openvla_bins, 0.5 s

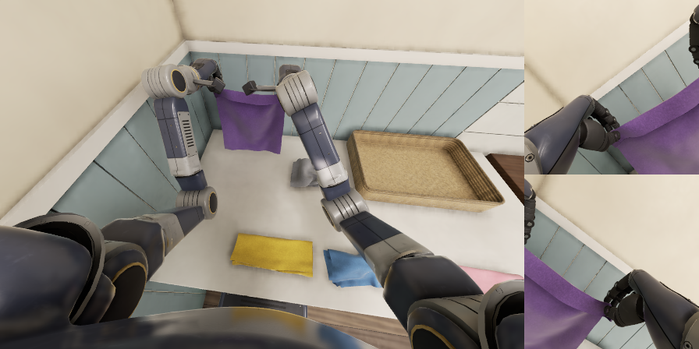R 67 -263 565, 1 6 100, 8 -100 6, 0, tips 14 38 124, 22 53 125, 4 53 126, -13 47 122, -28 49 109. L -145 -291 584, 14 7 99, -17 98 -5, 2, tips 15 -37 125, 22 -53 126, 4 -55 126, -12 -47 122, -27 -49 110. Base. Head 8 55. Camera 662, 0 -57 -82

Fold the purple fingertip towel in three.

128 127 127 129 128 128 0 128 128 128 128 128 128 128 128 128 128 128 128 128 128 128 128 127 127 128 128 128 0 128 128 128 128 128 128 128 128 128 128 128 128 128 128 128 128 128 128 128 128
